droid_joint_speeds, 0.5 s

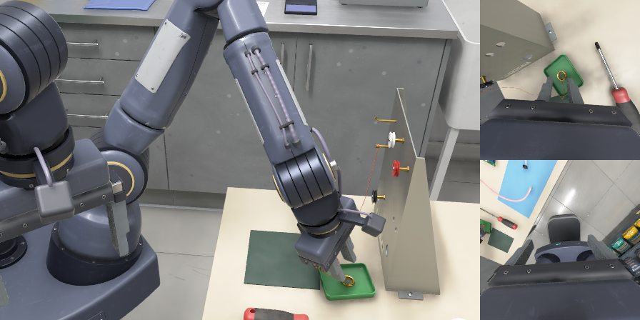R joints -56 28 -13 70 -8 96 43, 376 33 318, 0 0 -100, 0 -100 0, 110. L joints 62 14 40 119 -70 49 42, 353 464 53, 8 39 -92, 33 -88 -35, 28. Torso joints 492. Camera 792 -32 717, -68 45 -58, 55 84 0

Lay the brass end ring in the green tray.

[0.00, 0.00, 0.00, 0.00, 0.00, 0.00, 0.00, 0.00, -0.04, -0.44, 0.11, -0.05, 0.59, 0.18, -0.41, 0.45, 0.000]
